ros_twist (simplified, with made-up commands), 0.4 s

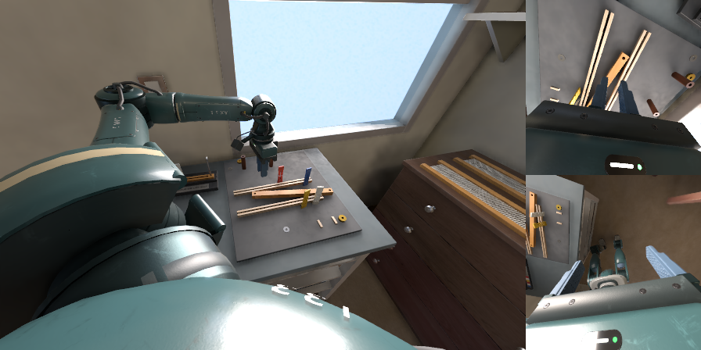R 390 -145 472, 0 0 -100, 0 -100 0, 110. L 392 393 162, 0 1 -100, 34 94 1, 20. Base. Head 47 42. Camera 86 61 549, 51 54 -67, 73 -68 0

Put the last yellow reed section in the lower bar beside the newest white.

right_twist: {linear: {x: 0.000, y: 0.000, z: 0.000}, angular: {x: 0.00, y: 0.00, z: 0.00}}
right_gripper: {position: 0.110}
left_twist: {linear: {x: 0.135, y: -0.204, z: 0.006}, angular: {x: 0.00, y: 0.00, z: 0.15}}
left_gripper: {position: 0.020}
cmd_vel: {linear: {x: 0.000, y: 0.000}, angular: {z: 0.000}}
head: {pan: 0.00, tilt: 0.00}
